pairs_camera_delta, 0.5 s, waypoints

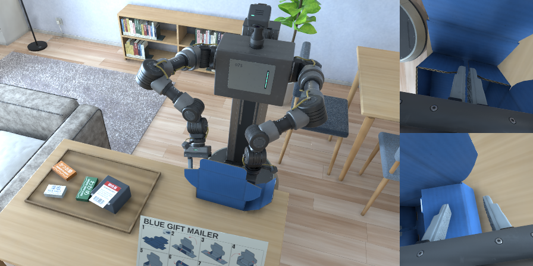R -8 175 1451, 1 100 9, -92 -2 38, 55. L 210 238 1435, -2 73 68, -30 65 -70, 6. Base. Camera 1227, 1 -73 -69

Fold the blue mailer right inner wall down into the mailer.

R: position x=+20 y=+42 z=+12 rotation rx=+2.0 ry=-9.3 rz=+10.5 grip=-11 | L: position x=+0 y=+11 z=+8 rotation rx=+0.3 ry=+0.4 rz=-0.2 grip=+4 | base forward=+0 left=+0 turn_left=+0.0
